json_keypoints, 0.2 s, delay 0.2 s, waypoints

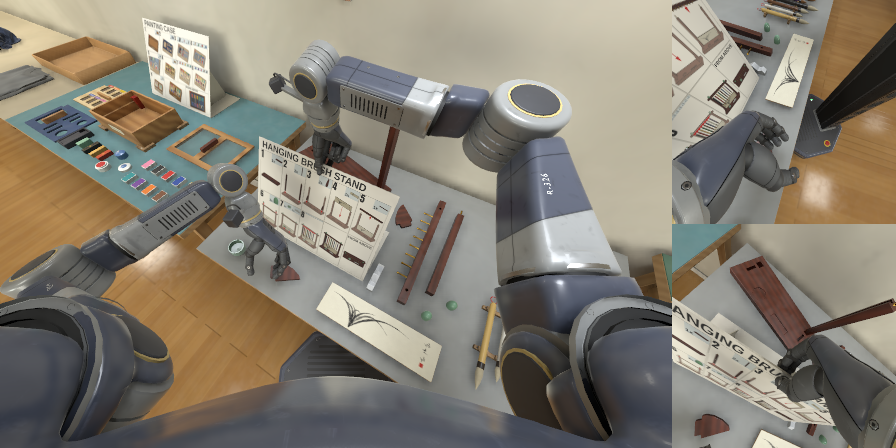R 532 38 263, -35 22 -91, 78 -47 -41, 0, tips 15 42 123, 23 55 125, 7 55 125, -10 42 56, -22 42 51. L 304 180 138, -57 31 -76, -6 91 41, 43, tips 15 -18 124, 21 -76 125, 4 -76 125, -13 -77 122, -28 -79 109. Base. Head 0 57. Camera 104 1 674, 54 0 -84, 0 -100 0
{"right": {"points": [573.5, 12.1, 372.7, 523.8, 43.0, 267.5, 539.5, 33.6, 259.2], "thumb": [15.2, 41.7, 123.4], "index": [23.4, 54.8, 125.3], "middle": [6.7, 54.9, 125.1], "ring": [-10.0, 41.9, 56.2], "little": [-21.9, 42.0, 51.0]}, "left": {"points": [372.2, 142.9, 229.8, 302.0, 208.8, 151.4, 305.5, 151.3, 125.4], "thumb": [15.4, -17.8, 124.4], "index": [21.1, -76.0, 125.1], "middle": [3.5, -76.0, 125.3], "ring": [-12.7, -77.0, 121.7], "little": [-27.6, -78.7, 109.3]}, "base": [0.0, 0.0, 0.000], "head": [-0.001, 1.001]}

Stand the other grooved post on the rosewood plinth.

{"right": {"points": [555.4, 24.1, 384.3, 508.5, 53.2, 277.3, 524.8, 43.4, 269.5], "thumb": [16.4, 55.8, 117.5], "index": [22.1, 47.7, 122.7], "middle": [5.4, 47.8, 121.9], "ring": [-9.5, 40.7, 57.6], "little": [-21.4, 41.6, 51.2]}, "left": {"points": [370.8, 141.5, 229.8, 301.4, 208.1, 151.4, 304.9, 150.6, 125.0], "thumb": [15.5, -17.6, 124.4], "ring": [-12.7, -77.3, 121.7], "little": [-27.6, -78.4, 109.2]}, "base": [0.2, -0.6, -0.001], "head": [0.000, 0.998]}
